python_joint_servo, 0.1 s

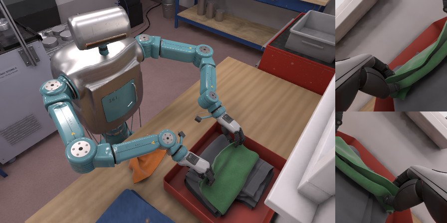R joints 96 22 -94 86 23 -59 81, 705 -52 108, 43 5 -90, 90 10 43, 4, tips 17 41 123, 19 60 125, 4 60 125. L joints 95 39 -93 94 23 -53 78, 705 165 108, 43 -4 -90, -90 6 -44, 3, tips 18 -42 123, 23 -59 126, 5 -60 125. Torso joints 210. Base. Camera 821 -411 867, -44 51 -74, 75 66 0
right.servo_j([1.675, 0.377, -1.633, 1.498, 0.396, -1.032, 1.409])
right.gripper.move(0.004)
right.move_thumb(0.017, 0.041, 0.123)
right.move_index(0.019, 0.060, 0.125)
right.move_middle(0.004, 0.060, 0.125)
left.servo_j([1.661, 0.674, -1.616, 1.637, 0.401, -0.920, 1.354])
left.gripper.move(0.003)
left.move_thumb(0.018, -0.042, 0.123)
left.move_index(0.023, -0.059, 0.126)
left.move_middle(0.005, -0.060, 0.125)
torso.move(0.210)
base.move(0.000, 0.000, 0.000)

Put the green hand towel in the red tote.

right.servo_j([1.665, 0.373, -1.637, 1.493, 0.434, -1.034, 1.393])
right.gripper.move(0.000)
right.move_thumb(0.019, 0.064, 0.112)
right.move_index(0.020, 0.041, 0.118)
right.move_middle(0.004, 0.051, 0.121)
left.servo_j([1.671, 0.673, -1.648, 1.638, 0.434, -0.919, 1.357])
left.gripper.move(0.000)
left.move_thumb(0.019, -0.067, 0.111)
left.move_index(0.020, -0.038, 0.117)
left.move_middle(0.005, -0.051, 0.121)
